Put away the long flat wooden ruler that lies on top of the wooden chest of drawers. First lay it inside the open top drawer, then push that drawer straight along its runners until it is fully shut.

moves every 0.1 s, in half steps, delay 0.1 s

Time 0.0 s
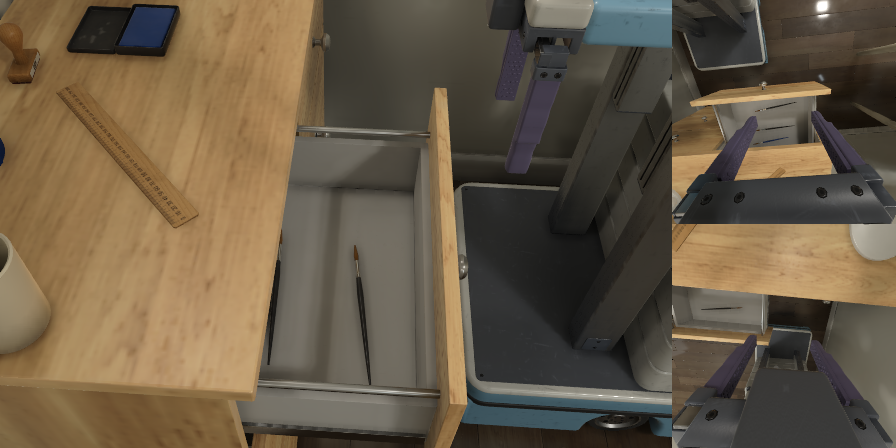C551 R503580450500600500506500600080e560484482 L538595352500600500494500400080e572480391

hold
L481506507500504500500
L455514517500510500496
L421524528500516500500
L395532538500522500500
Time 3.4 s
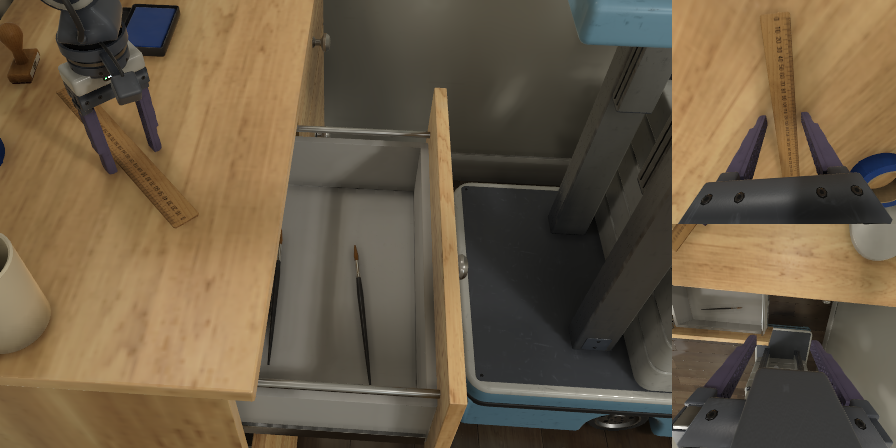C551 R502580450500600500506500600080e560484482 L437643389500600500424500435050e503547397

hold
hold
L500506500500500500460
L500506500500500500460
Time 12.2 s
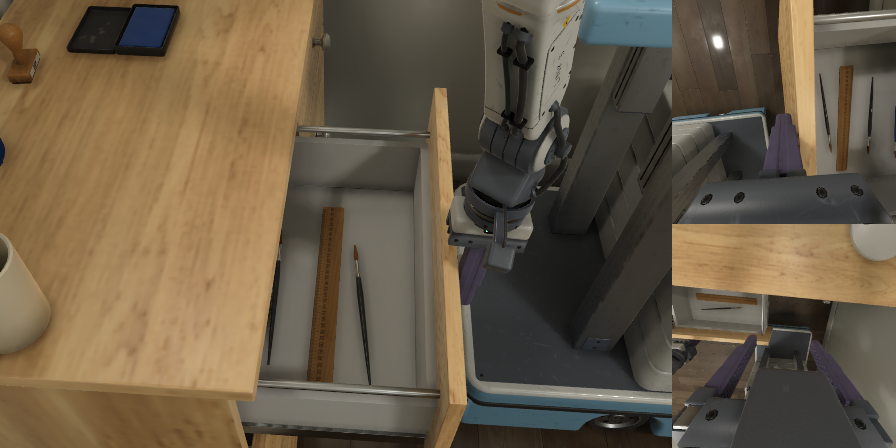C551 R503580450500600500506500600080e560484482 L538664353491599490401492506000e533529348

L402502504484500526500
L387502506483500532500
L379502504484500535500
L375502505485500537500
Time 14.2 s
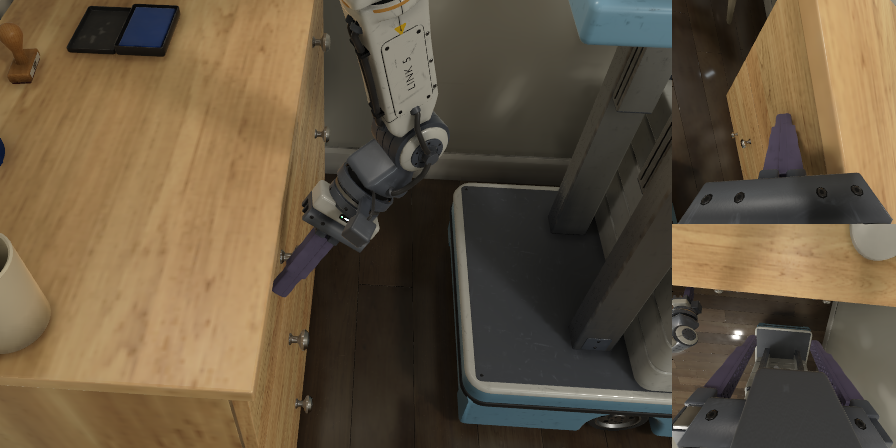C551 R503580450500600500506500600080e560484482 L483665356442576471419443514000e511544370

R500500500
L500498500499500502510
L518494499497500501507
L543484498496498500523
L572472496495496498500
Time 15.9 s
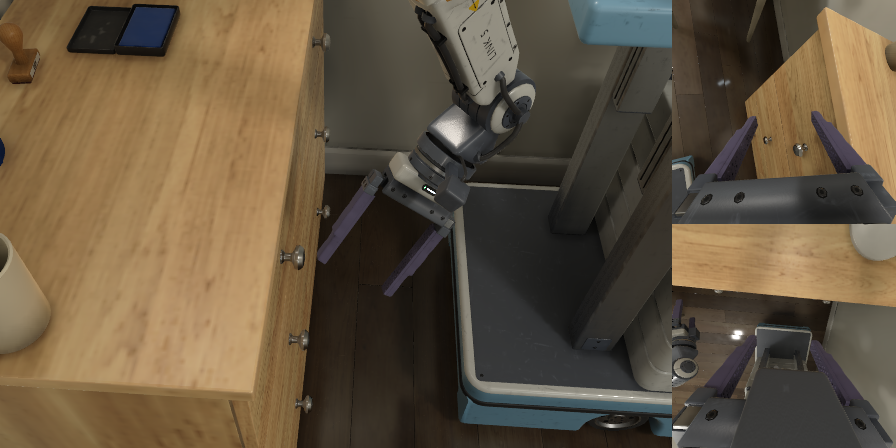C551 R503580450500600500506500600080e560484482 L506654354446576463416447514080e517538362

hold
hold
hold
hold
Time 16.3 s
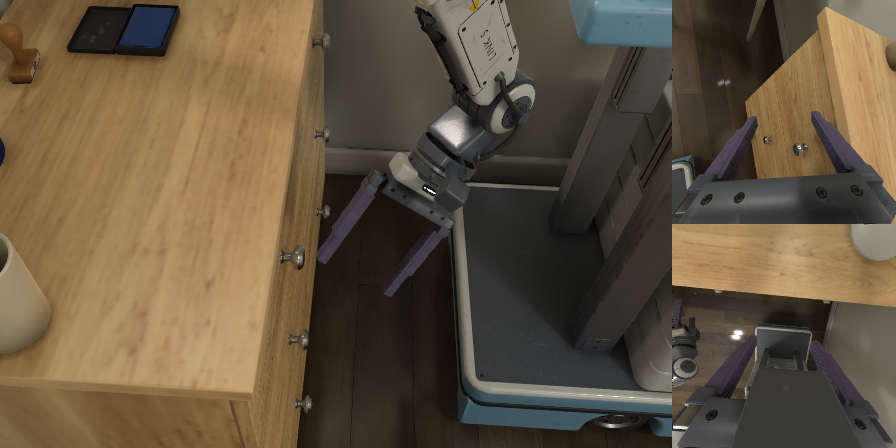C551 R503580450500600500506500600080e560484482 L506654354446576463416447514080e517538362

done
